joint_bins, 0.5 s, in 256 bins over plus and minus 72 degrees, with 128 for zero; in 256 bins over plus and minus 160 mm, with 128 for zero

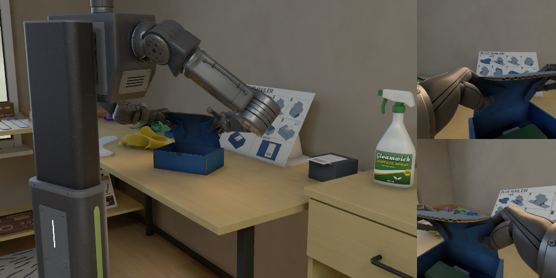R joints 24 52 -57 108 37 -4 59, 483 -78 150, 13 80 -59, 91 14 39, 2, tips 13 30 104, 18 44 105, 4 44 104, -11 53 101, -23 41 92. L joints 72 49 -124 120 135 55 -14, 460 66 148, 37 -72 -59, -91 -14 -39, 3, tips 13 -34 103, 18 -49 104, 3 -49 104, -11 -50 102, -23 -48 92. Torso joints 796. Base. Camera -928 -1033 478, 81 55 -21, 56 -83 0

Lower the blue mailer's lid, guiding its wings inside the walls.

124 127 130 128 126 131 126 0 128 128 128 128 128 128 128 128 128 128 128 128 128 128 128 125 128 129 128 125 130 126 0 127 127 128 128 128 128 128 129 128 128 128 128 128 129 128 127 128 128 128
